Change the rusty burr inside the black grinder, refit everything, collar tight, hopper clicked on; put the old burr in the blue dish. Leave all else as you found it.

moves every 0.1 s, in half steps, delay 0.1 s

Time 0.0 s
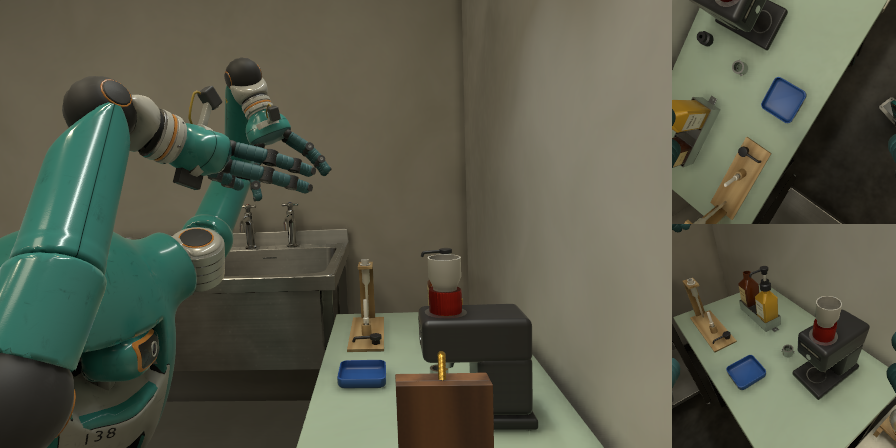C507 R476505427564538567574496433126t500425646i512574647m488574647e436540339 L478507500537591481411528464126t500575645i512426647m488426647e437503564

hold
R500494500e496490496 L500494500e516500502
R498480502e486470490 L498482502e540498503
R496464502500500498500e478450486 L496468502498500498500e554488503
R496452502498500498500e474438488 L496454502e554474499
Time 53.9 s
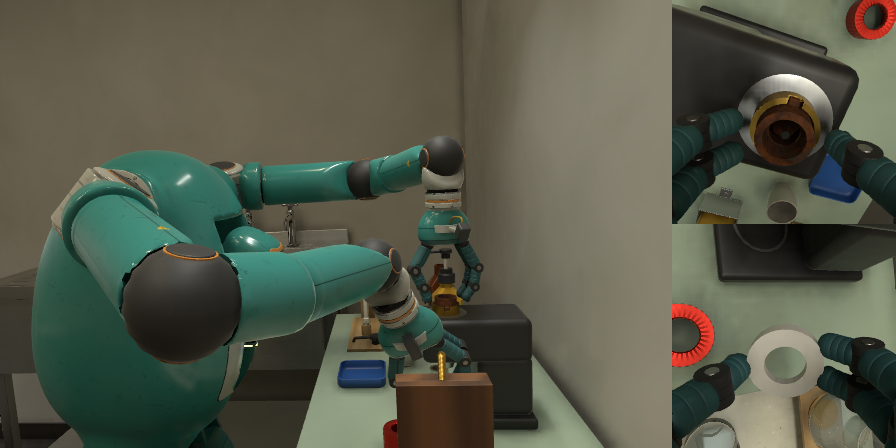C507 R534584429540586530591462487040t500471645i512528646m488527646e468526350 L545560464500600500401500484050t500534645i512467646m488467647e517510532

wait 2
Lt500496500i500504500m500504500
Lt500489500i500512500m500512500
Lt500489500m500512500
Lt500489500i500512500m500513500
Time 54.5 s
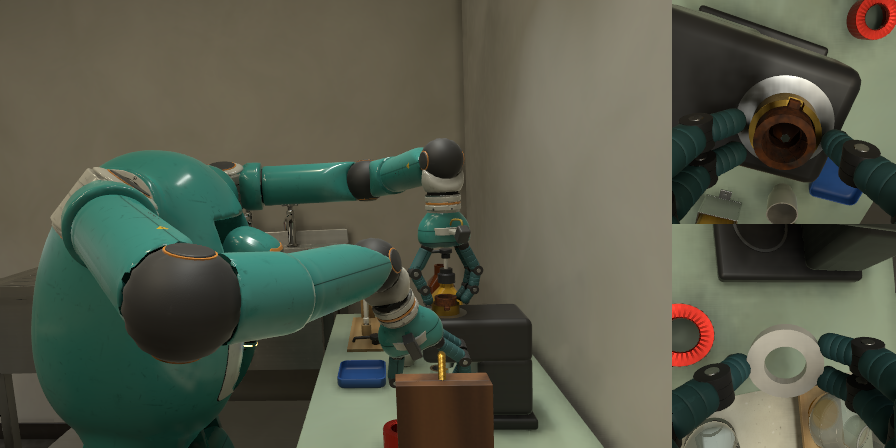C507 R534584429540586530591462487040t500471645i512528646m488527646e468526350 L545560464500600500401500484042t500530645i512471646m488471647e517510532

Lt500500499i500499500m500500499
Lt500494498i500503499m500504498
Lt500487495i500508497m500509496
Lt500484494i500511496m500511496
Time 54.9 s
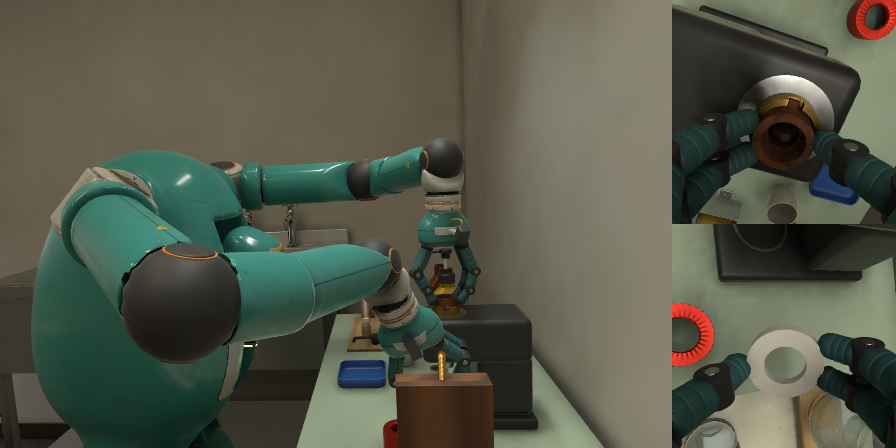C507 R534584429540586530591462487040t500471645i512528646m488527646e468526350 L545560464500600500401500484032t500526645i512477647m488477647e517510532

L500496500t500486495
L500480500t500484495i500513496m500514496
L500458502
L495440507500498500500
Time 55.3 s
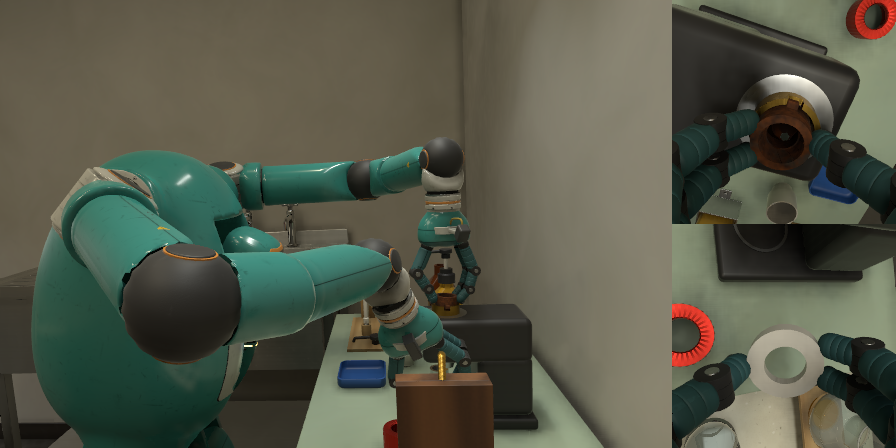C507 R534584429540586530592462487040t500471645i512528646m488527646e468526350 L545559464500600500401500484029t500523644i512477646m488477646e517510532

L485438513500496500500e497458514
L473460529500492500500e498462538
L458490548500488500500e496482561
L446518561500486500500
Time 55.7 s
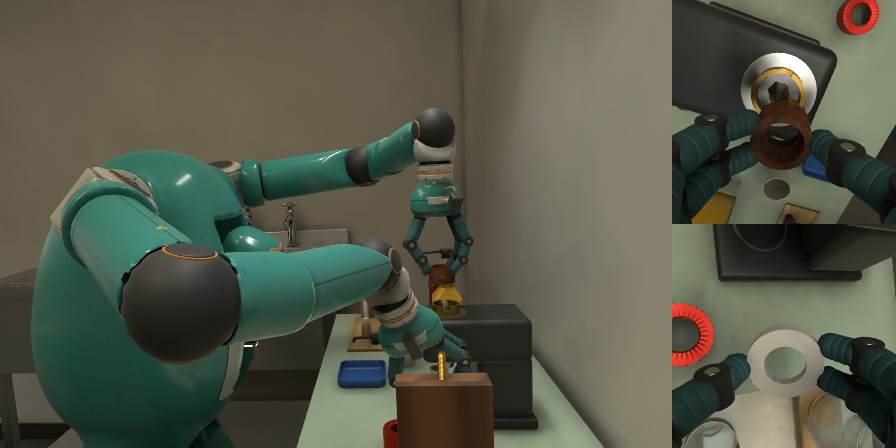C507 R534584429540586530591462487040t500471645i512528646m488527646e468526350 L541547467500600500402500480029t500523645i512478646m488478646e517501537

L440530568500484500500
L437542572500484502500
L436544570500484502500
L440550568500484502500
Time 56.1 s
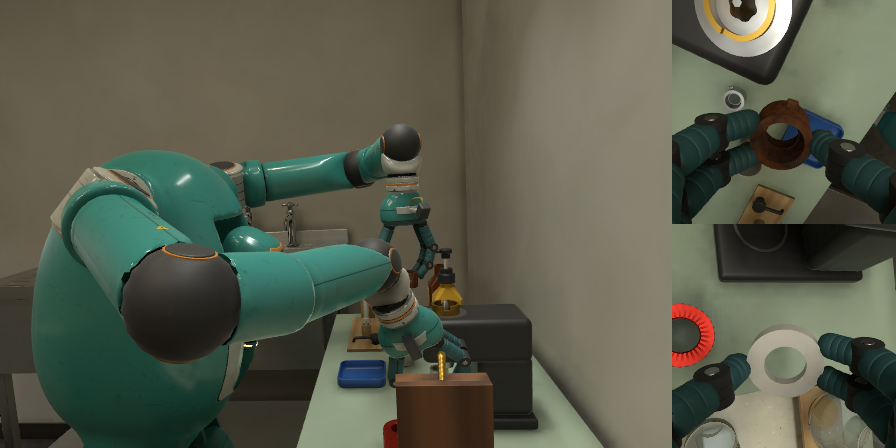C507 R534584429540586530591462487040t500471645i512528646m488527646e468526350 L528553482501600500405500469029t500523645i512478646m488478646e514505555

L444558564502484500500
L449568557502486500500
L455576550500488502500
L462586544500488502500
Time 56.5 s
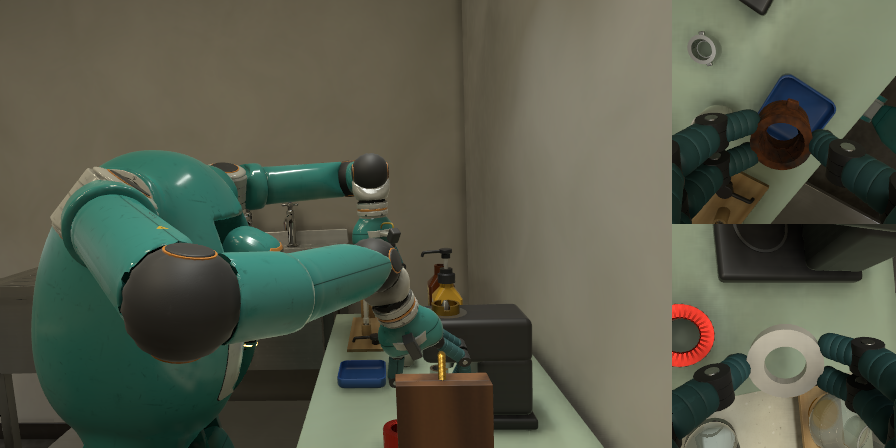C507 R534584429540586530591462487040t500471645i512528646m488527646e468526350 L516566496501600500409501458029t500523645i512478646m488478646e509511570

L471594535500490500500
L480596524
L485592515500498500500
Rt500507498i500495500m500496500 L493572507500498500500
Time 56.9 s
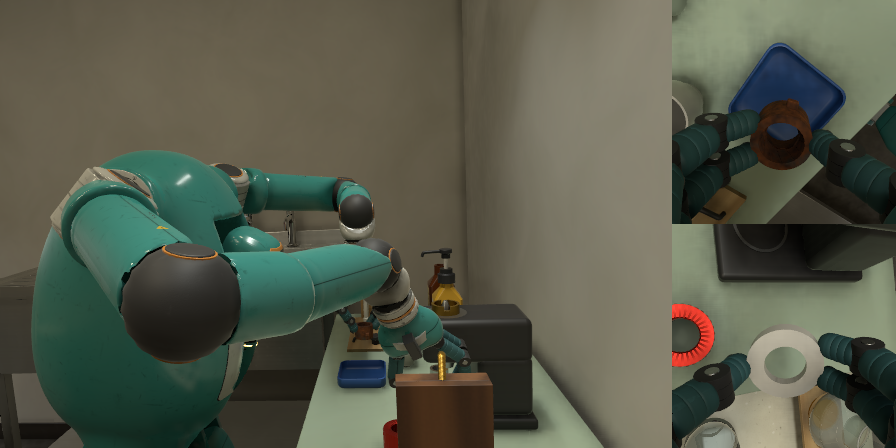C507 R534584429540586530591462487040t500471645i512528646m488527646e468526350 L509587504500600500412500452029t500523645i512478646m488478646e503522578

L496552502
L500526500
L500508500
hold
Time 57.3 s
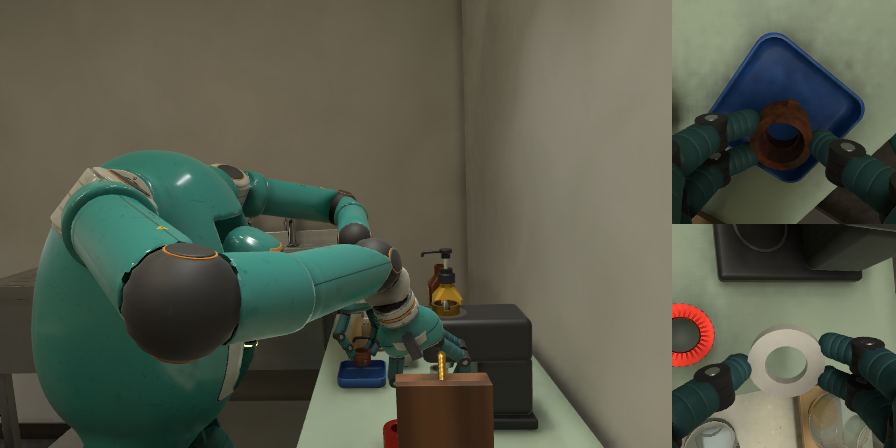C507 R534584429540586530591462487040t500472645i512529647m488528647e468526350 L507599505500600500413500451029t500523645i512478646m488478646e501529579

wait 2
L500502500
L500508500
L500512500
L500510500
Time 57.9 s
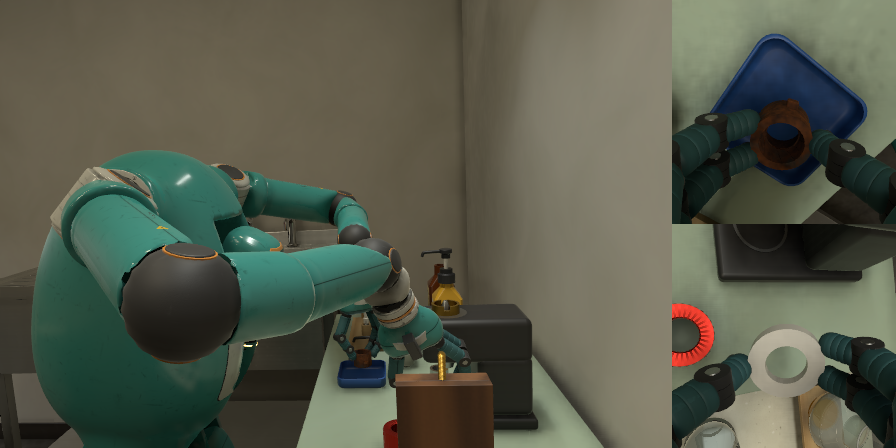C507 R534584429540586530591462487040t500472645i512529647m488528647e468526350 L508600505500600500413500451029t500523645i512478646m488478646e501530579

L500510500
L500510500
L500510500
L500508500
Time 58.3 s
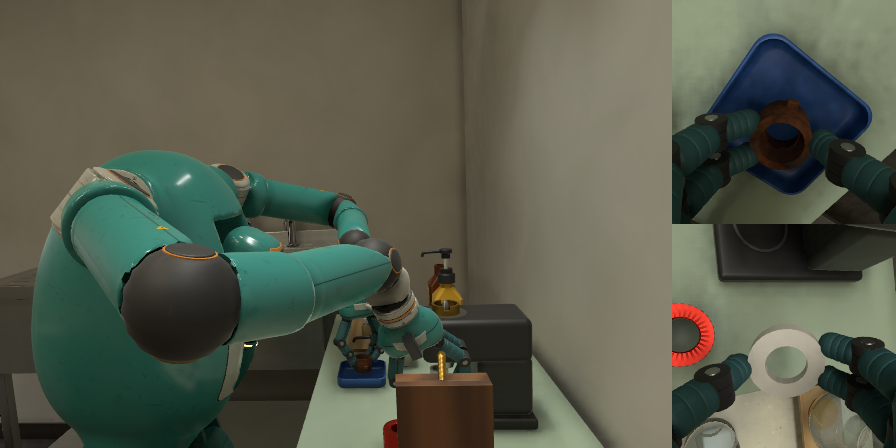C507 R534584429540586530591462487040t500472645i512529647m488528647e468526350 L507602505500600500413500451029t500523645i512478646m488478646e501531578

L500508500
L500508500
L500510500
L500510500
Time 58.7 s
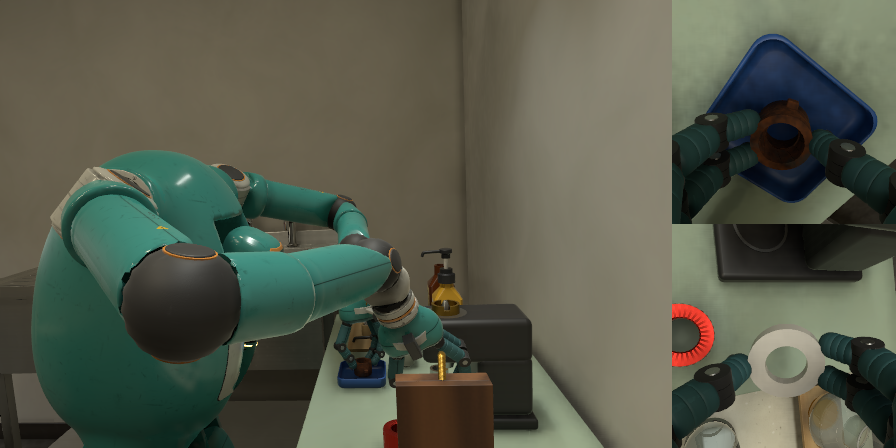C507 R534584429540586530591462487040t500472645i512529647m488528647e468526350 L508604505500600500413500451029t500523645i512478646m488478646e501533578

L500510500
L500508500
L500508500
L500498500
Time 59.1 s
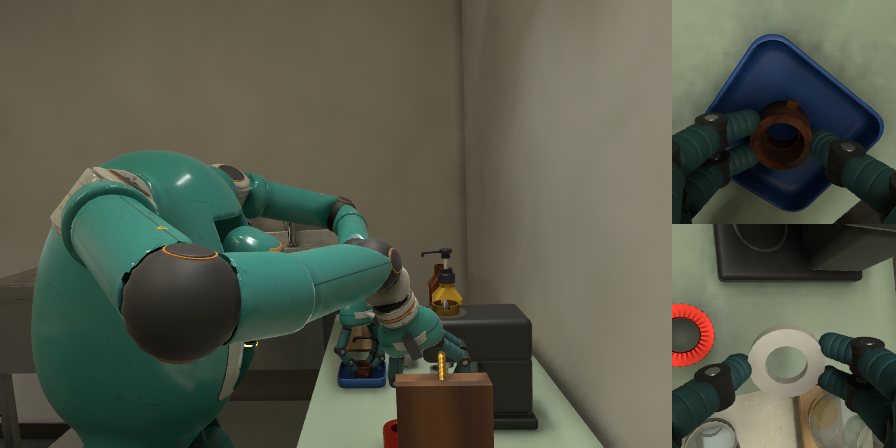C507 R534584429540586530591462487040t500472645i512529647m488528647e468526350 L508606505500600500413500451028t500523645i512478646m488478646e501534578

hold
L500500500
hold
hold
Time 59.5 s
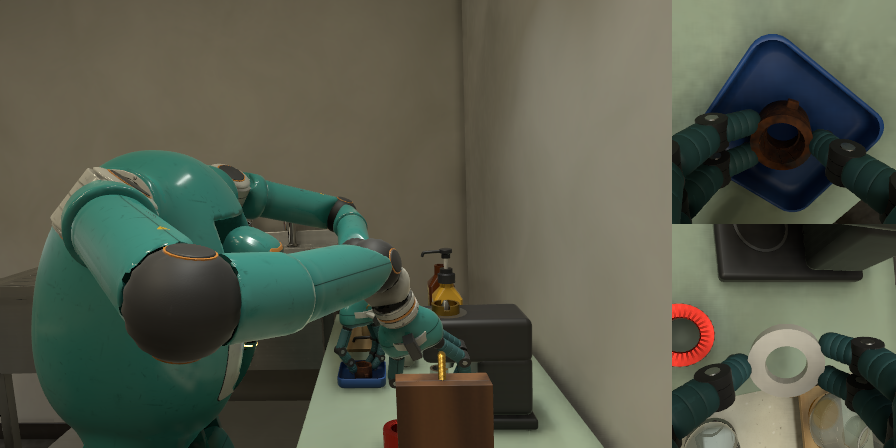C507 R534584429540586530592462487040t500472645i512529647m488528647e468526350 L508606505500600500413500451028t500523645i512478646m488478646e501534578

hold
Lt500488496i500510497m500510497
Lt500496499i500503499m500503499
Lt500501500i500499500m500499500
Rt500506499i500493499m500494499 Lt500502500i500498500m500498500
Lt500503500i500497500m500497500
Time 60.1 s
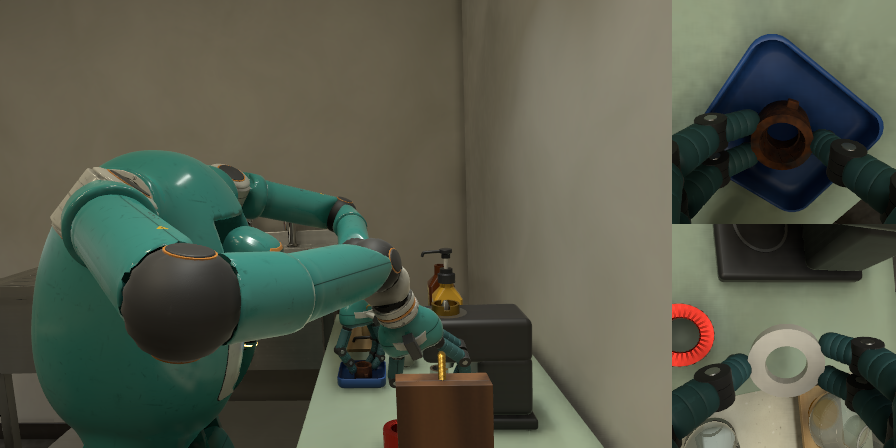C507 R534584429540586530591462487040t500472645i512529647m488528647e468526350 L508606505500600500413500451032t500525645i512476646m488477646e501534578

Lt500504500i500496500m500496500
Lt500508500i500492500m500491500
hold
Lm500495500
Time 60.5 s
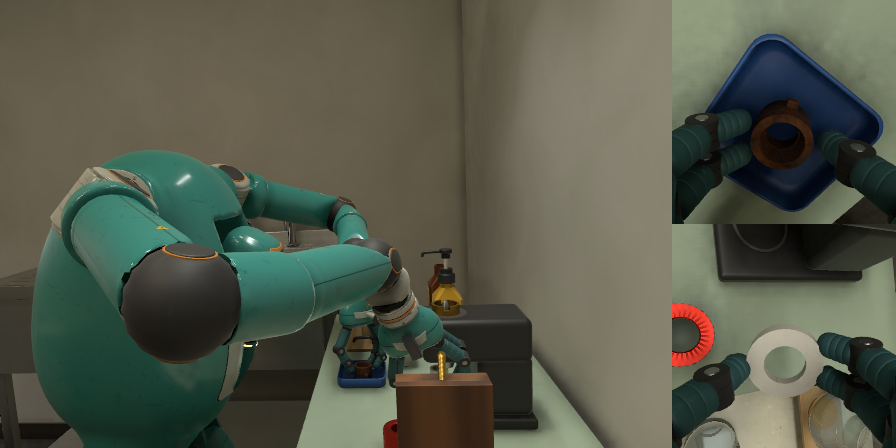C507 R534584429540586530591462487039t500471645i512528647m488527647e468526350 L508606505500600500413500451044t500531645i512471646m488470647e501534578

hold
L500496500
L500474500
L504452500
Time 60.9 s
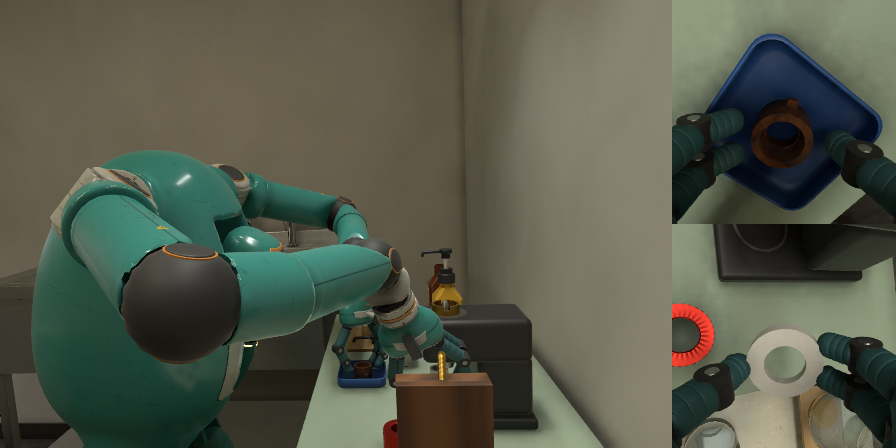C507 R534584429540586530591462487039t500471645i512528647m488527647e468526350 L507605505500600500413500451049t500534645i512468646m488467647e501533578

L518438498500496500500
L538440494500490500500
L563462488500484502500
L585486482500480502500
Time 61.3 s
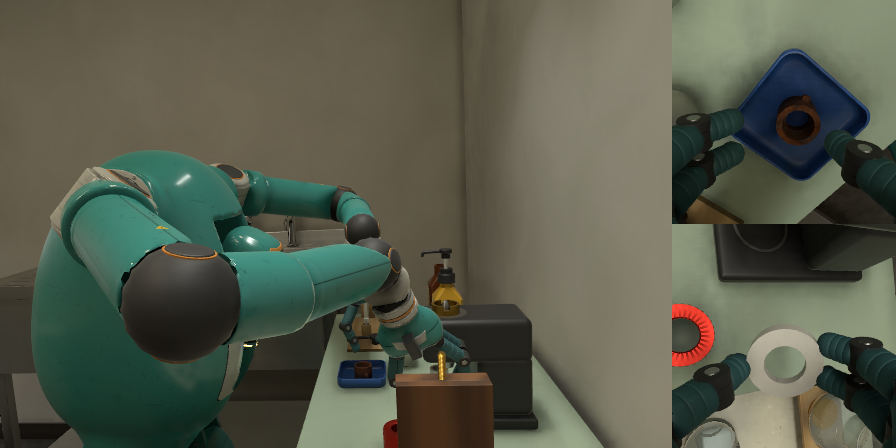C507 R534584429540586530591462487039t500471645i512528647m488527647e468526350 L514593504500600500415500447050t500534645i512468646m488467647e502527578

L599500481500476500500
L603506480500474500500
L595508483500476500500
L585508484500480498500
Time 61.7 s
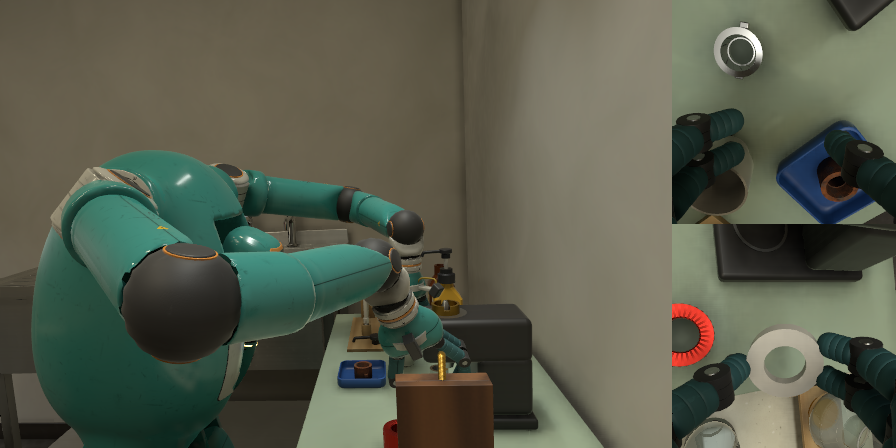C507 R534584429540586530591462487039t500471645i512528647m488527647e468526350 L535593500499600500427499432050t500534645i512468646m488467647e507526570

L559516488500486498500
L533522493500492498500
L514514499
hold
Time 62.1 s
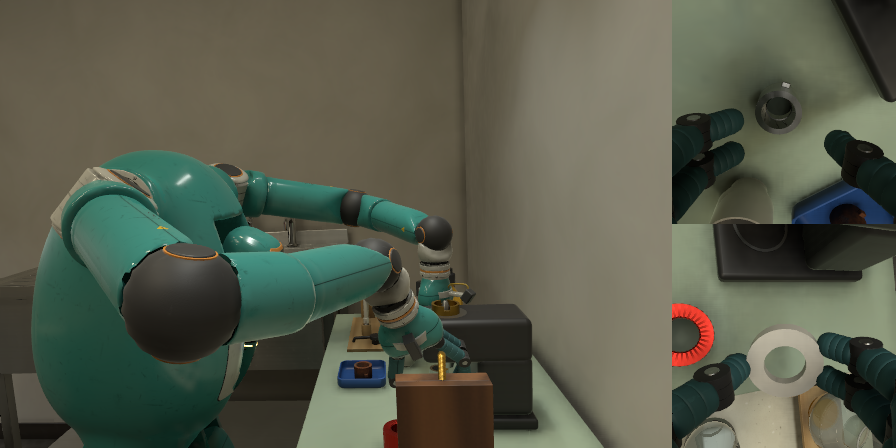C507 R534584429540586530591462487039t500471645i512528647m488527647e468526350 L546597497499600500433499426050t500534645i512468646m488467647e510528562

hold
hold
L502524502
L502546504500498500500
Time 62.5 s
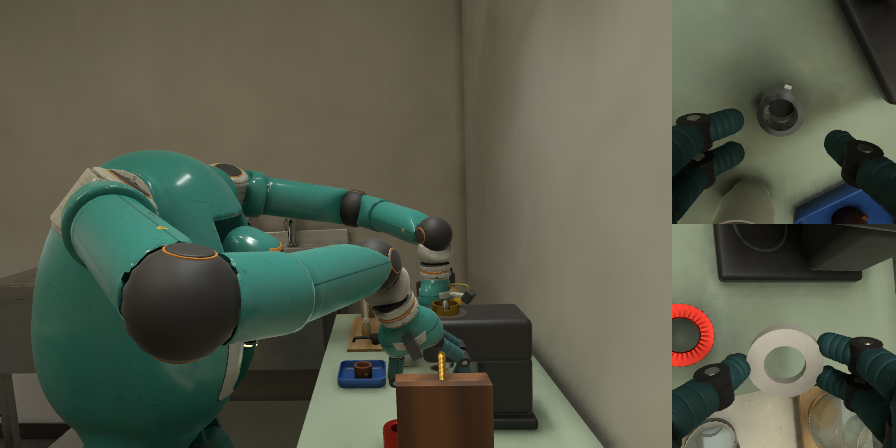C507 R534584429540586530591462487039t500471645i512528647m488527647e468526350 L547597498500600500433500426050t500534645i512468646m488467647e510528562

L500550504
L502540500
L500524500
L498508500
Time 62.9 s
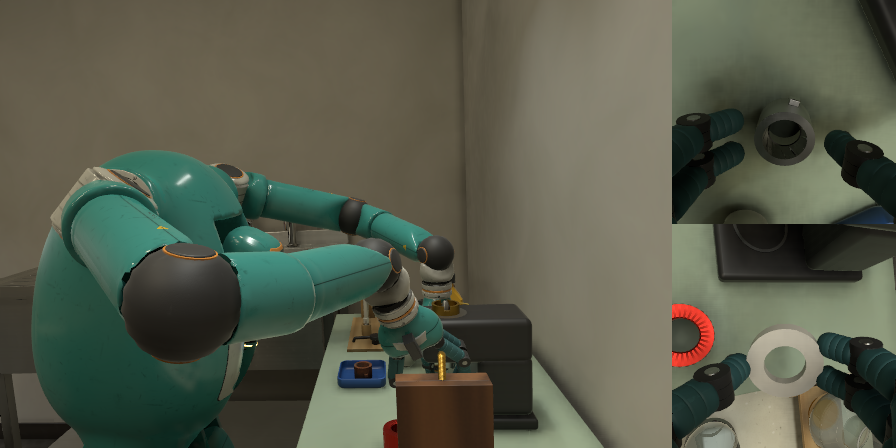C507 R534584429540586530591462487039t500471645i512528647m488527647e468526350 L547607498500600500434500425050t500534645i512468646m488467647e509533561

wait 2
Lt500497500i500504500m500504500
Lt500489500i500512500m500512500
Lt500489500m500512500
Lt500489500i500512500m500512500
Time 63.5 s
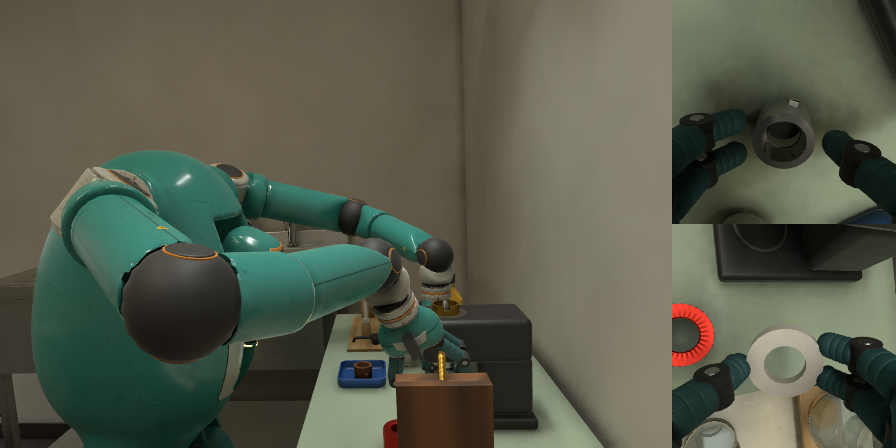C507 R534584429540586530591462487039t500471645i512528647m488527647e468526350 L547607498500600500434500425042t500531645i512471646m488471647e509534561

Lt500499500i500500499m500501500
Lt500494498i500504498m500503498
Lt500487495i500509496m500508496
Lt500484494i500512496m500511496
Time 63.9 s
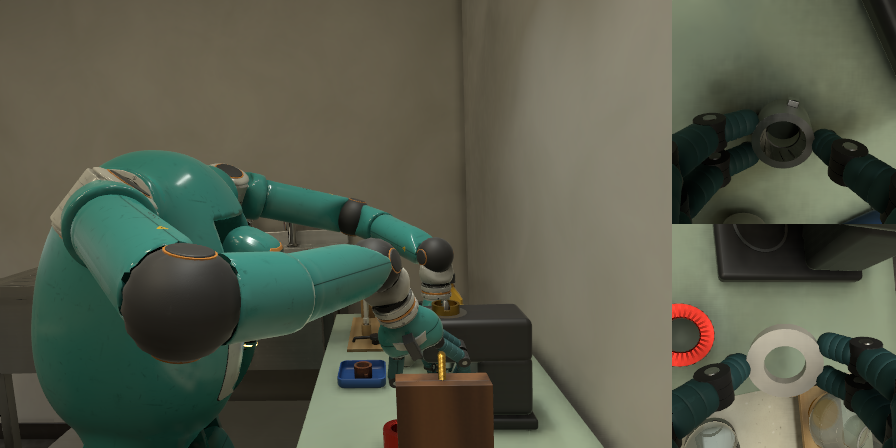C507 R534584429540586530591462487039t500471645i512528647m488527647e468526350 L547607498500600500434500425031t500525645i512477646m488478646e509534561

L500496500
L500472500t500489497i500509498m500508498
L500444500500502500500
L500416496500506500500
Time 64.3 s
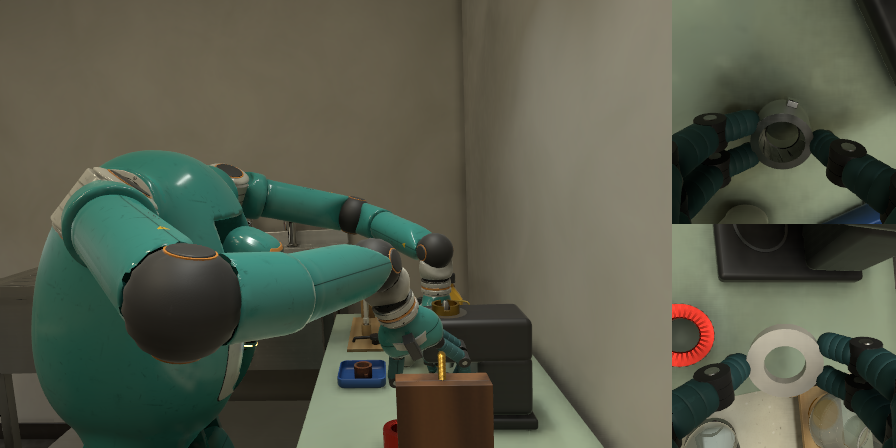C507 R534584429540586530591462487039t500471645i512528647m488527647e468526350 L547603498500600500434500425029t500524645i512477646m488478646e509533561

L499400490500508500500t500488496i500511497m500510497
L498392484500514500500t500486495i500512497m500511497
L498392478500520500500t500484494i500513496m500512496
L497394472500526500500
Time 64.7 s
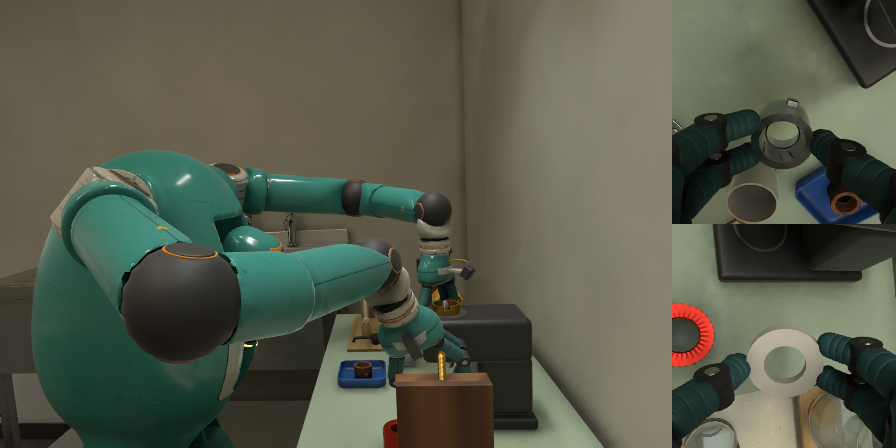C507 R534584429540586530591462487039t500471645i512528647m488527647e468526350 L547581496500600500427500431029t500524645i512478646m488478646e511522562

L497396464500532502500
L496404456500536502500i500513496
L497412450500538500500
L496430438500538500500
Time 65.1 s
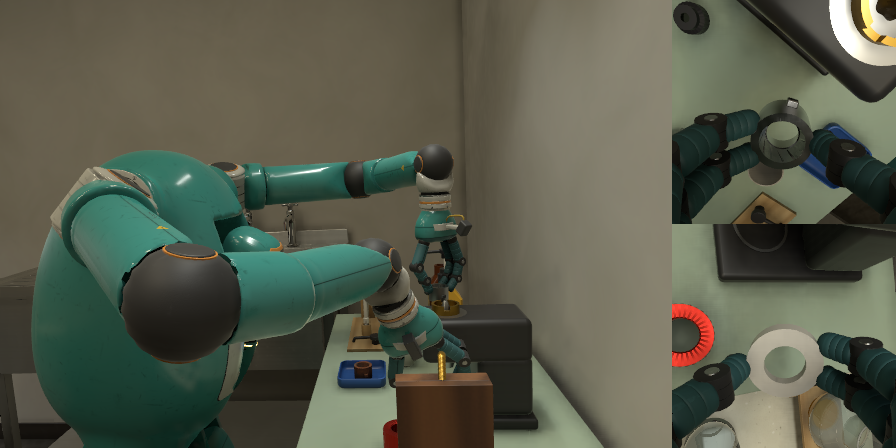C507 R534584429540586530591462487039t500471645i512528647m488527647e468526350 L546559487500600500412500452029t500523645i512477646m488478646e514510556

L495450424500536500500
L494472418500534500500
L494488418500530500500
L496506440500522500500
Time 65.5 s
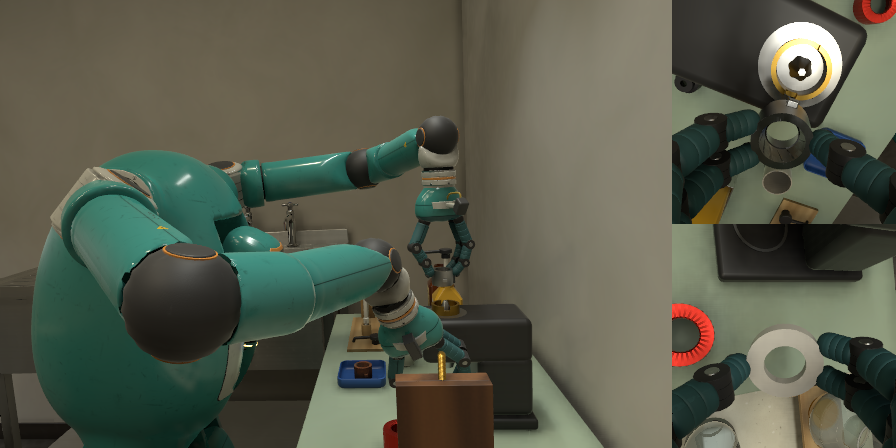C507 R534584429540586530591462487039t500471645i512528647m488527647e468526350 L545550471500600500403500477029t500523645i512477646m488478646e516504541

L499516464500512500500
L501512486500506498500
hold
L500500500
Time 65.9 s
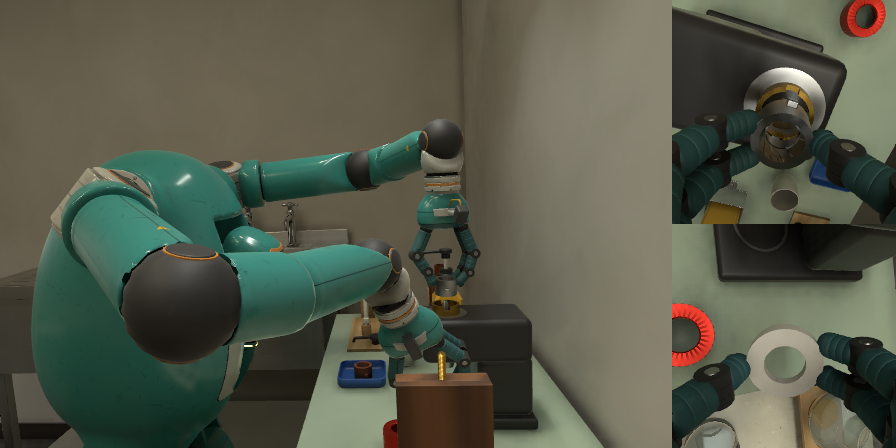C507 R534584429540586530591462487039t500471645i512528647m488527647e468526350 L545552464500600500401500486029t500523645i512477646m488478646e517504532

hold
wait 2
L498502502
L498506502500498500500
L498510500
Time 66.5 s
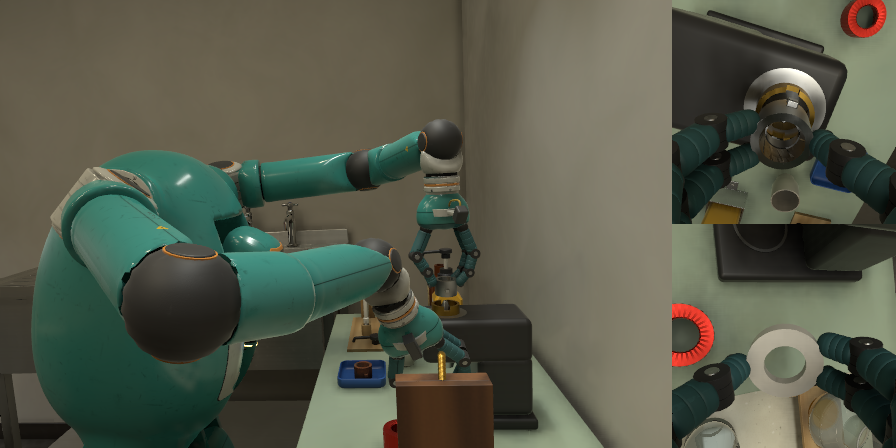C507 R534584429540586530591462487039t500471645i512528647m488527647e468526350 L545552464500600500401500486029t500523645i512477646m488478646e517505532

L498510500500498500500
L498510500
L500508500
L500508500
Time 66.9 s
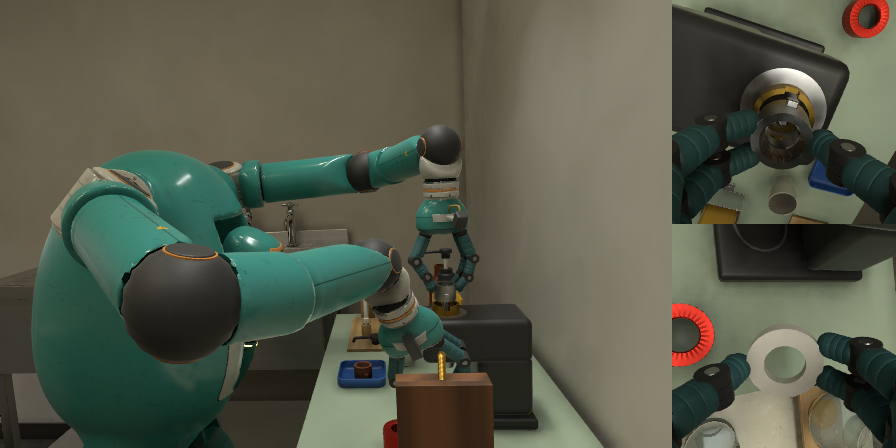C507 R534584429540586530591462487039t500471645i512528647m488527647e468526350 L544555464500600500401500484029t500523645i512477646m488478646e517506533

L500510500
L500510500
L500510498
L500508498
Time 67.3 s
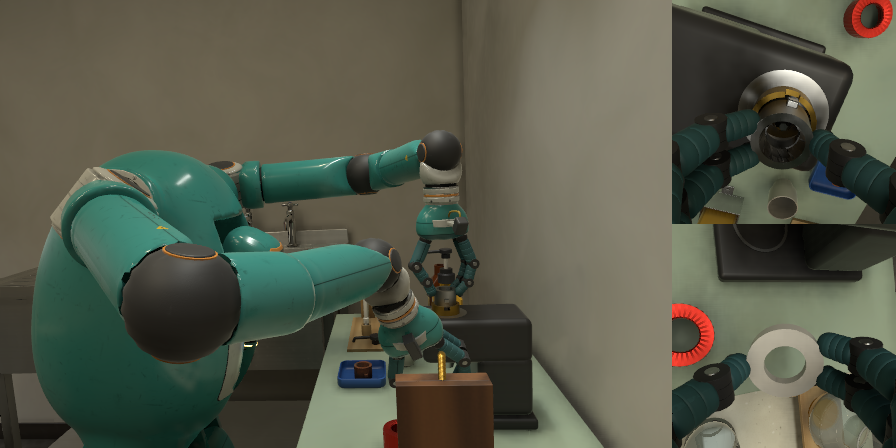C507 R534584429540586530591462487039t500471645i512528647m488527647e468526350 L544557464500600500401500484029t500523645i512477646m488478646e517507533

L500508500
L500508500
L500510500
L500506500
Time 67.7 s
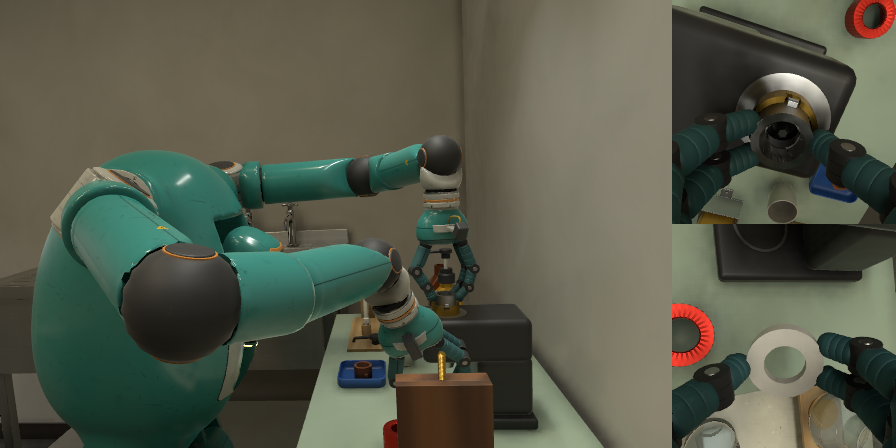C507 R534584429540586530591462487039t500471645i512528647m488527647e468526350 L544559464500600500401500484029t500523645i512477646m488478646e517508533

hold
hold
Lt500490497i500508498m500507498
Lt500498500i500501500m500501500
Lt500501500i500499500m500499500
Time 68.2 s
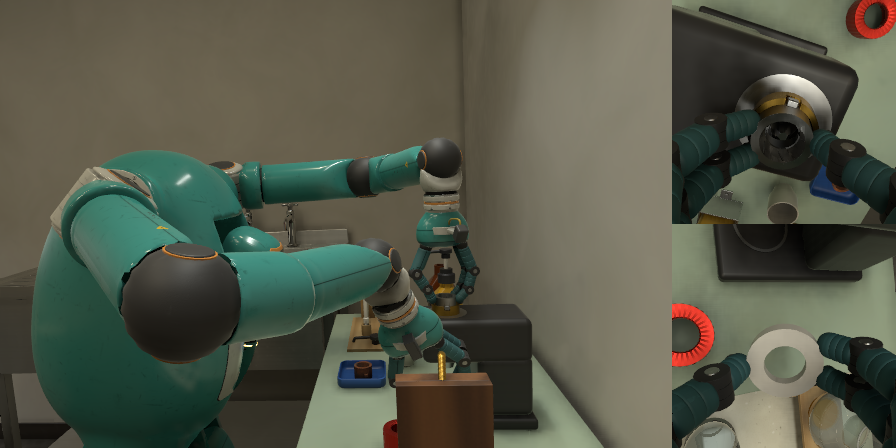C507 R534584429540586530591462487039t500471645i512528647m488527647e468526350 L544560464501600500401501484029t500524645i512477646m488478646e517509533

L500502500t500502500i500497500m500497500
Lt500503499i500496500m500496500
Lt500505499i500493500m500492500
Lt500509500i500488500m500487500
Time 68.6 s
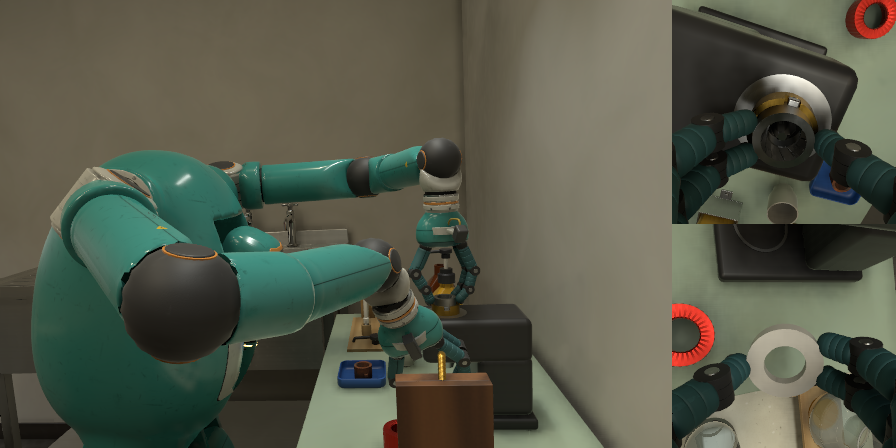C507 R534584429540586530591462487039t500471645i512528647m488527647e468526350 L544560464501600500401501484035t500527645i512475646m488476646e517509533

Li500491501m500488501
Lm500494501
Li500499500m500499500
L500490500m500501500
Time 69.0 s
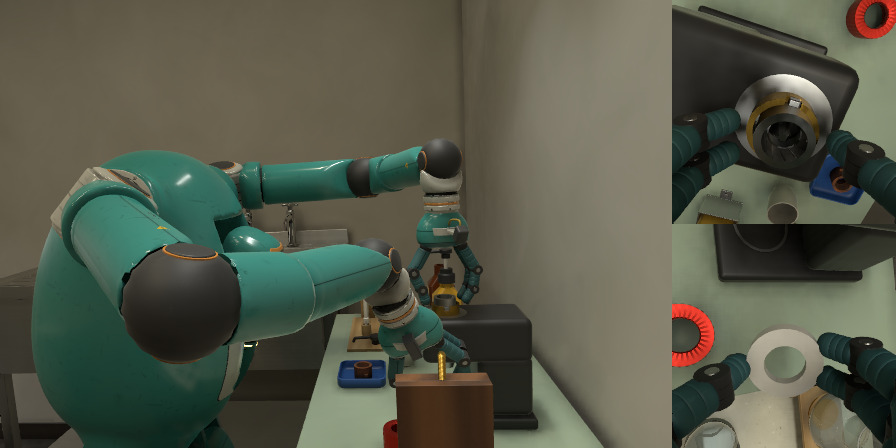C507 R534584429540586530591462487039t500471645i512528647m488527647e468526350 L544560464500600500401500484054t500535645i512465647m488464647e517509533

L500466500
L499440506498496500500
L493426515498488496500
L490434523497478494500
